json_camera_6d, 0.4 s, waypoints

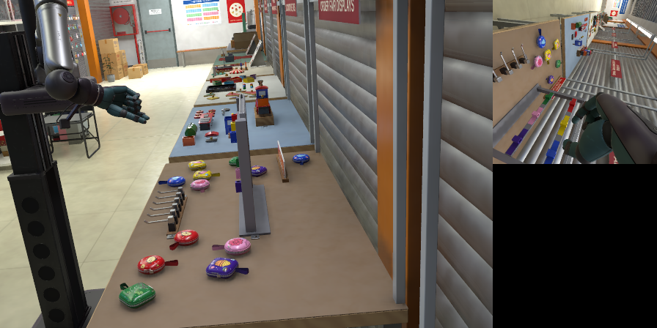R -288 -127 1369, 88 44 15, -1 -30 95, 17, tips 15 24 124, 15 69 125, 6 44 74, -10 40 66, -21 39 60. Base. Camera 617, -9 -95 -30
{"arm": {"position": [-0.288, -0.127, 1.369], "rotation": [-0.469, 0.845, 0.256, -0.014, -0.297, 0.955], "gripper": 0.017, "thumb": [0.015, 0.024, 0.124], "index": [0.015, 0.069, 0.125], "middle": [0.006, 0.044, 0.074], "ring": [-0.010, 0.040, 0.066], "little": [-0.021, 0.039, 0.060]}, "base": [0.000, 0.000, 0.000]}

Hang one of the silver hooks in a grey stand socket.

{"arm": {"position": [-0.277, -0.020, 1.403], "rotation": [-0.470, 0.845, 0.255, -0.013, -0.296, 0.955], "gripper": 0.017, "thumb": [0.015, 0.024, 0.124], "index": [0.015, 0.069, 0.125], "middle": [0.006, 0.044, 0.075], "ring": [-0.010, 0.040, 0.066], "little": [-0.021, 0.039, 0.059]}, "base": [0.000, 0.000, 0.000]}
